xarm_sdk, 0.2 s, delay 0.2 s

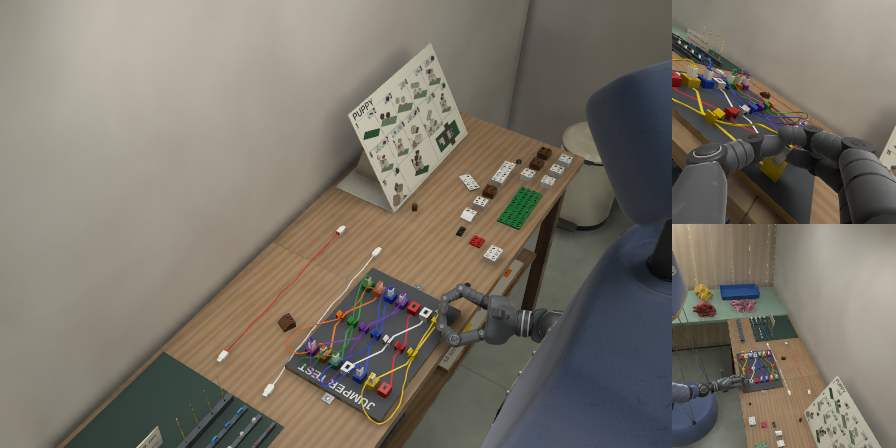R 536 -337 59, 89 44 -13, 45 -78 44, 0, tips 0 -11 160, 15 3 156, -15 14 162. Base. Camera -80 654 1445, 49 -52 -69, -73 -68 -1
arm.set_servo_cartesian([535.7, -337.5, 59.0, 106.2, -62.8, 101.9])
arm.set_gripper_position(0)
arm.move_thumb(0.0, -10.7, 160.1)
arm.move_index(15.2, 2.7, 155.9)
arm.move_middle(-15.2, 14.1, 161.9)
base.move(0.0, 0.0, 0.0)

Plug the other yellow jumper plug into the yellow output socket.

arm.set_servo_cartesian([533.5, -337.9, 46.1, 106.3, -62.8, 102.4])
arm.move_thumb(0.0, 8.0, 145.2)
arm.move_index(15.2, -4.3, 151.0)
arm.move_middle(-15.2, -8.0, 149.6)
